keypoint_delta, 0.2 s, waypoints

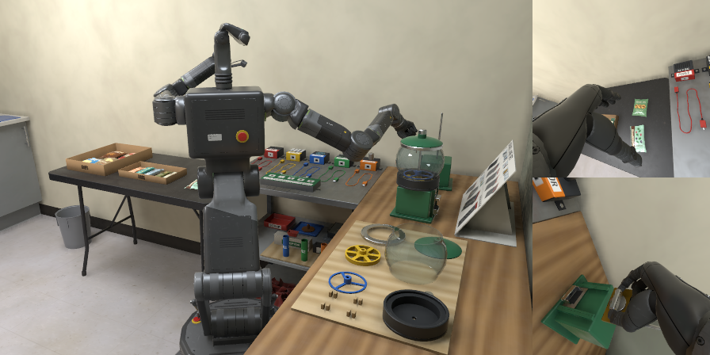R 662 533 1912, 59 78 -20, 32 1 95, 22, tips 17 21 124, 17 72 126, 6 46 63, -10 43 56, -22 41 51. L -201 335 2135, 0 100 0, 8 0 -100, 96, tips 15 12 123, 21 -106 124, 4 -106 125, -13 -107 122, -28 -104 102. Base. Camera 718, -1 33 94, 100 2 0

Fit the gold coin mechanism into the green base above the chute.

R527524507502499505496498475t500529492i503471491m500500500r500500500l501499501 L500500500500500501500500501 B500500500
